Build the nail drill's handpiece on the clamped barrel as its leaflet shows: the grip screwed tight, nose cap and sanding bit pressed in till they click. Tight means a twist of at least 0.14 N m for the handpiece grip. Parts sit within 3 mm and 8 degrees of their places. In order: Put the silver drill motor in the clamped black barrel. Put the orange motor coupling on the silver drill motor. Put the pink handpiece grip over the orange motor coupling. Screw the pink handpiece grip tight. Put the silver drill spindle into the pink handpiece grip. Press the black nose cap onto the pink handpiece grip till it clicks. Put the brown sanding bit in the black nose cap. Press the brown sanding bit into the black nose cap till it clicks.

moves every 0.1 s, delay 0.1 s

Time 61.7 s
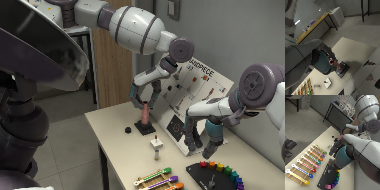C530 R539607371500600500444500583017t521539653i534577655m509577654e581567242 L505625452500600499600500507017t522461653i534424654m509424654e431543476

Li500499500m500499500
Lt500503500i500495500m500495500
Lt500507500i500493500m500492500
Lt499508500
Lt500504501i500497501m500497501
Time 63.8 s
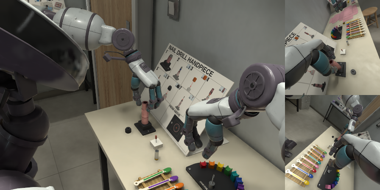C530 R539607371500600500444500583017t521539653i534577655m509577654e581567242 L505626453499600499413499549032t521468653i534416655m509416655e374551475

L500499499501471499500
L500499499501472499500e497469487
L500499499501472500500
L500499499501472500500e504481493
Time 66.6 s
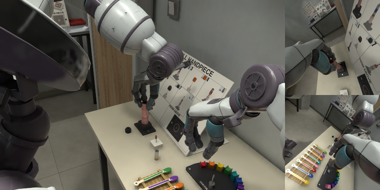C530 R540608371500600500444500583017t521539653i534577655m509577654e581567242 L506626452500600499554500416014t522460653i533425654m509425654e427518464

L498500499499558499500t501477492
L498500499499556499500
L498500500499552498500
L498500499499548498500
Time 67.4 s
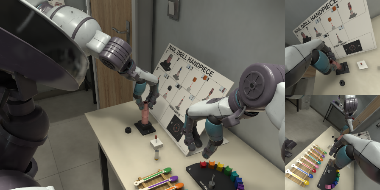C530 R539607371500600500444500583017t521539653i534577655m509577654e581567242 L505625452498600501420499440014t523459652i533425654m508425654e378541473

L500500500498534498500
L500500499498532499500
L500500499499531500500t500477492
L500500500499531500500
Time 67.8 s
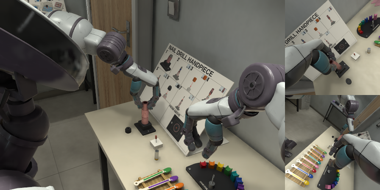C530 R539607371500600500444500583017t521539653i534577655m509577654e581567242 L505625453500600501401500488014t522459652i533425654m508425654e368552474

L500500500499531500500
L501500500499531500500
L501500500499532500500
L501500500499534500500
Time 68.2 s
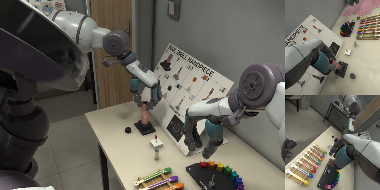C530 R539607371500600500444500583017t521539653i534577655m509577654e581567242 L505625453500600501406500534014t521459652i533425654m508425653e370555475

L501500500499536500500
L501500500499538501500
L501500500499543501500
L501500500500548501500
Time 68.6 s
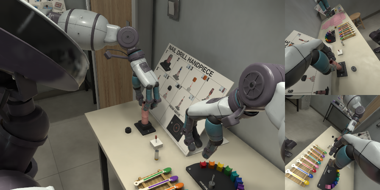C530 R539607371500600500444500583017t521539653i534577655m509577654e581567242 L505625453501600500436500577014t521460652i533425654m508425653e380554478

L502500500500552501500
L502500499500555501500
L502500499500557501500
L501499499501557501500t500477492i499511496
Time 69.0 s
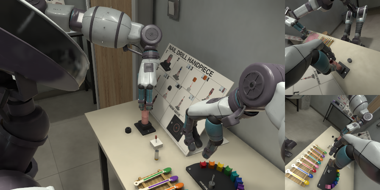C530 R539607371500600500444500583017t521539653i534577655m509577654e581567242 L505626453502600499508501600014t522460653i533425654m508425653e403550481

L501499499502557502500e553485492
L501499499502557502500
L501499499501557501500
L501499499501555501500t499482494i498509497m500507497
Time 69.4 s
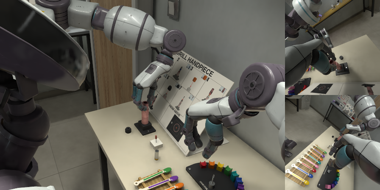C530 R539607371500600500444500583017t521539653i534577655m509577654e581567242 L505626453501600499580500560014t522460653i534426654m508425653e424546478

L500499499502538501500t500493498i499503499m500503499
L500499499502517501500t500501500i500499500m500499500
L500499499502505500500
Lt499500500m500499500
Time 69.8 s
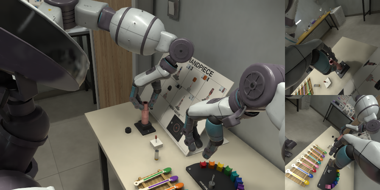C530 R539607371500600500444500583017t521539653i534577655m509577654e581567242 L505626452500600498600500508016t522461653i534424654m508425654e431544476

Lt499500500i500499500m500499500
Lt499502500i500498500m500497500
Lt499506500i500493500m500494500
Lt499507500i499493500m500494500
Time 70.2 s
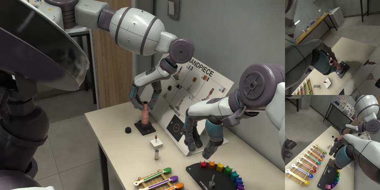C530 R539607371500600500444500583017t521539653i534577655m509577654e581567242 L505626452500600499600500507020t522462653i534422654m508423654e431544476

Lt500505500
L500500501500498500500t500502500m501497500
L500500501500478500500
L500500500501456500500
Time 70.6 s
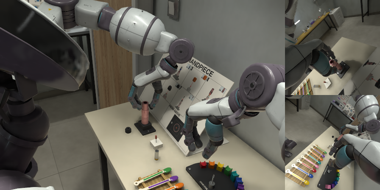C530 R539607371500600500444500583017t521539653i534577655m509577654e581567242 L505626452500600500600500508032t521469653i533416654m508417654e431543476

L499500501501445500500
L499500502500442500500
L499500501499441500500
L499500501499441499500
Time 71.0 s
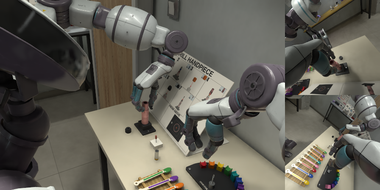C530 R539608371500600500444500583017t521539653i534577655m509577654e581567242 L505626453500600501568499574033t521469653i533416654m509416654e422545478

L498500500500442499500
L498500500500442499500
L499500500500444499500
L499500500499448498500
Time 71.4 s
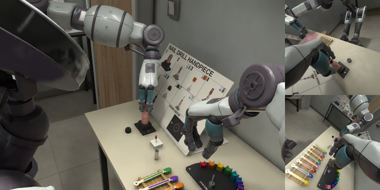C530 R539607371500600500444500583017t521539653i534577655m509577654e581567242 L505626453498600501487498599033t521469653i533415654m509416654e399549480

L499499499500453498500
L499499499500459498500
L500500499500463498500
L500500499500465499500
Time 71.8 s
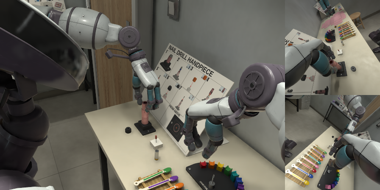C530 R539607371500600500444500583017t521539653i534577655m509577654e581567242 L505626453498600500425499566033t521469653i533415654m509416654e378552477

L500500499501468499500
L500499499501470499500
L499500499501471499500
L499500499501471499500
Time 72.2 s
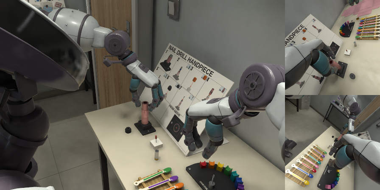C530 R539607371500600500444500583017t521539653i534577655m509577654e581567242 L505626453499600499403499523033t521469653i533415654m509416654e370549474

L500500499501471500500e499484495
L501499499501471500500e503499501
L500500499501471500500e505512506
L500501500501469500500e511515509
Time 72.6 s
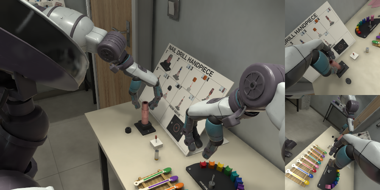C530 R539607371500600500444500583017t521539653i534577655m509577654e581567242 L505625452499600499402499480033t521469653i533415654m509416654e370544472

L500501500502464500500e522507510
L501500500502460500500
L501499499502457501500e549465500
L501499499502455501500
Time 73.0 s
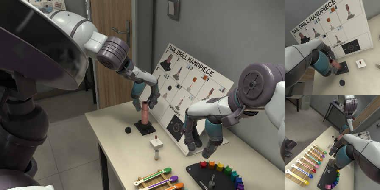C530 R539607371500600500444500583017t521539653i534577655m509577654e581567242 L504626452500600498426499433033t521469653i533415654m509416654e378546475

L501500500502453501500
L502500501502448502500
L502499500502444502500
L502499499502442502500
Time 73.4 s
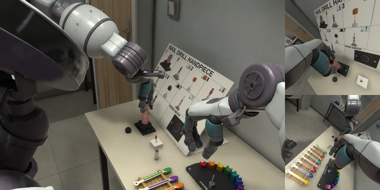C530 R539607371500600500444500583017t521539653i534577655m509577654e581567242 L505626452501600498488499401033t521469653i533415654m509416654e404529472

L501499500502445502500t500498500i500501500m500501500e557489488
L501499500501457502500t500494500i500505500m500504500
L500500501500468502500t500491500i500508500m500508500
L500500501500473502500t500496500i500506500m500509500
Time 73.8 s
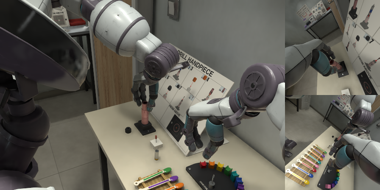C530 R539608371500600500444500583017t521539653i534577655m509577654e581567242 L505625452501600500561499421030t521467653i533417654m509417654e426523468

L500500500501474502500t500497500i500504500m500504500e520488488
L500500500501482501500t501500500i500499500m500499500e516481484
L501499500500494500500t502489497i499504499m499502499
L500499501500502500500t503477492i499510496m499509496
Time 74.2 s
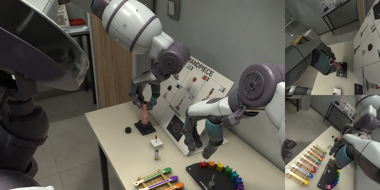C530 R539607371500600500444500583017t521539653i534577655m509577654e581567242 L505626452500600500585500447020t521463653i533423654m509423654e434519463

L499500501500503500500t504468488i498516495m499514494
L499500501500503501500
L499500501500504501500
L499500500500519500500t503470488m499512495e489502504
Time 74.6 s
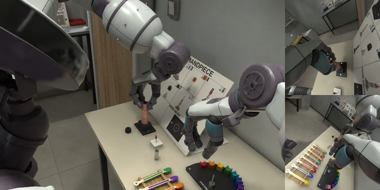C530 R539607371500600500444500583017t521539653i534577655m509577654e581567242 L506626452500600500583500445014t522460652i534425654m509426653e434518462

L498500500499540500500e474506510
L498500501499552500500t502472489m500512495
L498501501499555499500
L498501500499556499500t502474491i498512496m500510496e441516515
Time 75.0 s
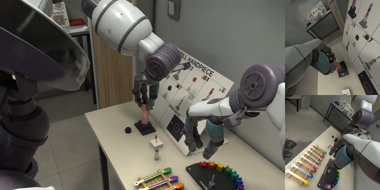C530 R539607371500600500444500583017t521539653i534577655m509577654e581567242 L506626452499600499547500412013t522459652i534425654m508426653e425520465

L498501500499556499500t502475491i498511496m500509496
L498501500499553498500t501477492i498510496
L498501500499550498500t501478492m500508496
L499501500499548498500t501478493i498510497
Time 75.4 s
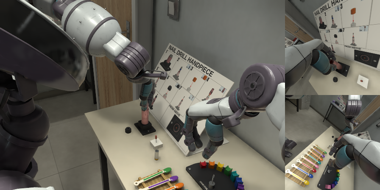C530 R539607371500600500444500583017t521539653i534577655m509577654e581567242 L505625452499600500468499405014t522459652i534425654m509425653e399528471

L499502500499544498500t501477492m499509496
L500501500498541499500t502474491i497512496m499511496
L500501500498538499500e464530500
L500501500498534499500t502475491
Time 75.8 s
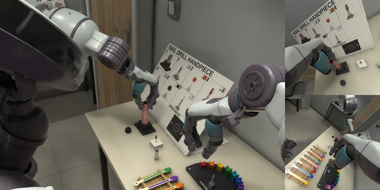C530 R539607371500600500444500583017t521539653i534577655m509577654e581567242 L505625452499600501416499445014t522459652i534424654m508424653e376544474

L500501500499532499500t502475491
L501502500499532499500
L501501499498531499500t501476492
L501501499498531500500e501514505
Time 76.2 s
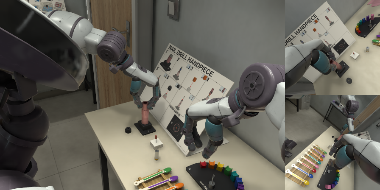C530 R539607371500600500444500583017t521539653i534577655m509577654e581567242 L504625453500600501400500492014t522459652i533424654m508425653e368552474

L501501499499531500500
L501501500499531500500
L501501500499533500500t502477492i499510497m500509496
L501501500499534500500
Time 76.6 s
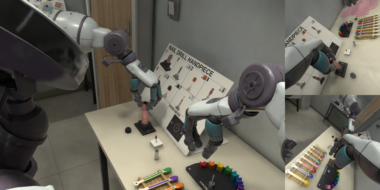C530 R539607371500600500444500583017t521539653i534577655m509577654e581567242 L504625453500600501407500537014t521459653i533425654m508425653e370556476

L501501500499536501500t502478492i499509497
L502501499499541501500t502479493m501508497
L502501499499545501500
L502501499499550501500t501479493
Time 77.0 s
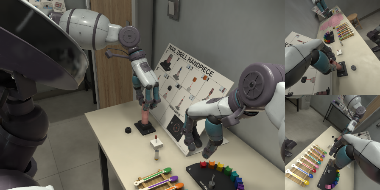C530 R539607371500600500444500583017t521539653i534577655m509577654e581567242 L505625453501600501441500581014t521459653i534425654m508425653e382554479

L501501499499553501500
L501501499500555501500
L501501498500554502500t500477491i498511496m499509495
L500501498500544502500t500471489i497514495m499511495
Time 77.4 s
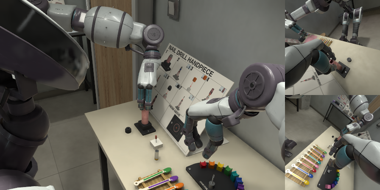C530 R539607371500600500444500583017t521539653i534577655m509577654e581567242 L505626453502600500514500599014t523459653i534424654m509425654e405550481

L500500499500533502500t498470488i497515495
L499500499501527501500i497516494
L498500499501526501500t496471488i498517494
L498500500501525501500
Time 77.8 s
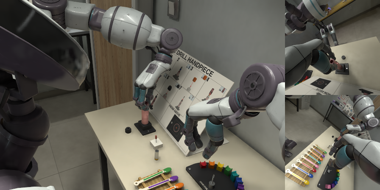C530 R539607371500600500444500583017t521539653i534577655m509577654e581567242 L506626453501600499563500578012t527458653i533423654m508428652e419548480

L498500500501525501500t492471488m501506497
L498499500501526501500
L498499501501525501500t488473488i496518493
L497499501501516501500
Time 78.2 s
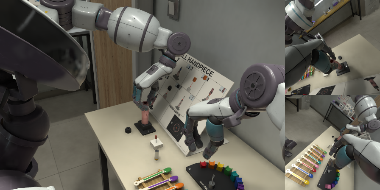C530 R539608371500600500444500583017t521539653i534577655m509577654e581567242 L506626452500600499586500551009t532457652i535422655m508431652e427546478

L497499502501507500500t484474489i497520493m501503498
hold
Lt481474489m501502499
L497499502501502501500
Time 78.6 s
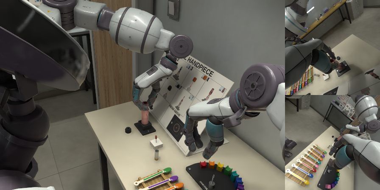C530 R539607371500600500444500583017t521539653i534577655m509577654e581567242 L506626452501600499592500539009t533456652i534422655m508432651e428546478

L497499502501509501500t480474488m501501499
L497499502500518501500
L497499502500522500500
L497499503501522500500t492472488i496523492m501502499e504500499
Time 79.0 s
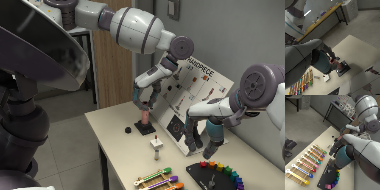C530 R539608371500600500444500583017t521539653i534577655m509577654e581567242 L506626452500600499596500527009t521457652i535421655m508433651e430545477

L498499504501515500500t505481494i496524492m500502500
Lt517482495i497518494m499508497
Lm499509496
Lt518480494i496517494m499509496
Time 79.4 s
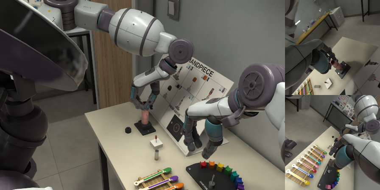C530 R539607371500600500444500583017t521539653i534577655m509577654e581567242 L505626451500600499600500507000t506446647i535426654m508433652e430545477

Lt516479493i496518494
Lt514488496i497513495m500505497
Lt512505502i498501498m501494500
Lt510519505i500492499m501486501
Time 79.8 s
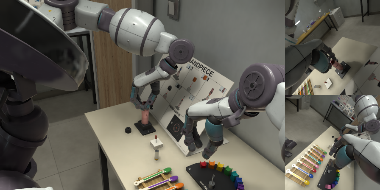C530 R539607371500600500444500583017t521539653i534577655m509577654e581567242 L505626451500600499600501507000t506446647i535425655m508433652e431545477

Lt511523506i500491500m501484503
Lt515522505i500492500m500488502
Lt511513502
Lt505503500i499499500
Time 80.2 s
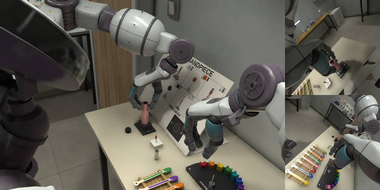C530 R539608371500600500444500583017t521539653i534577655m509577654e581567242 L505626452500600499600500507033t520469653i534415654m509416654e431545477

Lt500498500
Lt498496500i500501500
hold
hold
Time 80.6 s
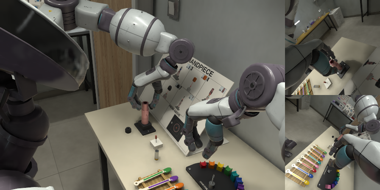C530 R539607371500600500444500583017t521539653i534577655m509577654e581567242 L505626452500600499600500507033t522469653i534415654m509415654e431545477

hold
L500496500500499500500t500496500i500502500m500503500
L500491500500496500500t500495500i500504500m500505500
L500486500501486500500t500495500
L501483498501475500500t500496500i500504500m500504500
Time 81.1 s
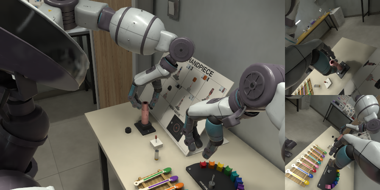C530 R539607371500600500444500583017t521539653i534577655m509577654e581567242 L505624452500600500600500509028t522466654i534417654m509418654e430545477

L502485490500467500500t500497499i500501500m500501500
L504490480500462500500t500488497i499505499m500505498
L505496474500458500500t499500500i500502500m500501500
L506501471499454500500t500496499m500502499
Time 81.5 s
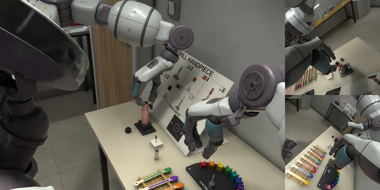C530 R539607371500600500444500583017t521539653i534577655m509577654e581567242 L506618448500600501585500553018t522460653i534421654m509421654e427542476

L505506470499451499500t500506501m500499501
L505508470499449499500
L505508470499448499500
L505508470499448499500
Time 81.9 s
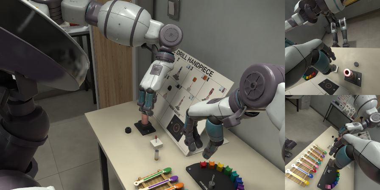C530 R539607371500600500444500583017t521539653i534577655m509577654e581567242 L509620435499600502529499596018t522460653i534422654m509423654e416542478

L505509471499450498500
L505509472499453498500
L504509474499457498500
L504509475500462498500
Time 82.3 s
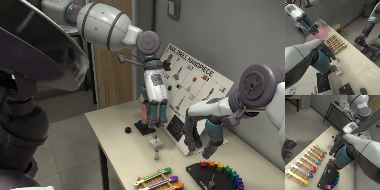C530 R539607371500600500444500583017t521539653i534577655m509577654e581567242 L512624423498600501456498590019t522462653i534422654m509422654e401540477

L503509478500467498500
L502508484500475498500
L502508488500482498500
L501508491501484499500e521451468
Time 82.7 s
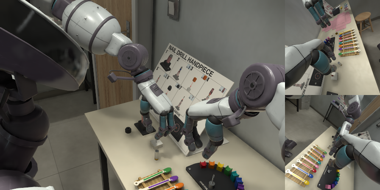C530 R539607371500600500444500583017t521539653i534577655m509577654e581567242 L513628414499600500419499558019t522462653i534422654m509422654e400524469

L501508492501484499500e529444458
L502508495501486499500e531450458
L500508497501490499500e528463465
L497510496500494501500e513490490
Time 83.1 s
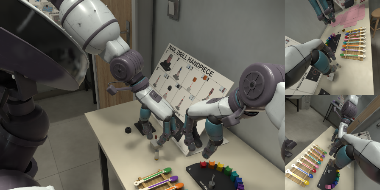C530 R539607371500600500444500583017t521539653i534577655m509577654e581567242 L514631410500600500408500538019t522462653i534422654m509422654e411503454

L496510496499494501500e494523521
L500509501500493499500e483540537
L502507504e487535530
L501507501e494523518
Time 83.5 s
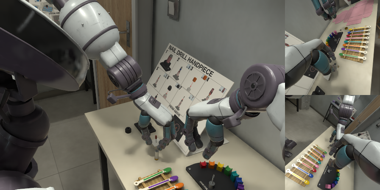C530 R539607371500600500444500583017t521539653i534577655m509577654e581567242 L514635409499600500404500529019t522462653i534422654m509422654e412508458

Le497511508
hold
hold
hold
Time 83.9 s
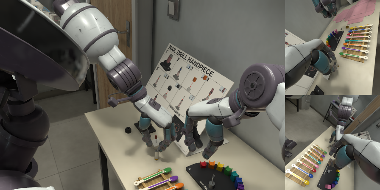C530 R539607371500600500444500583017t521539653i534577655m509577654e581567242 L514637409500600500404500528019t522462653i534422654m509422654e410514463

hold
L501509500
L502517499
L502517500
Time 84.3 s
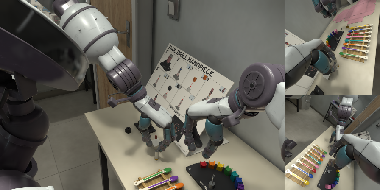C530 R539607371500600500444500583017t521539653i534577655m509577654e581567242 L514638409500600500404500528019t522462653i534422654m509422654e410516464

L501512500
hold
L499501499
hold
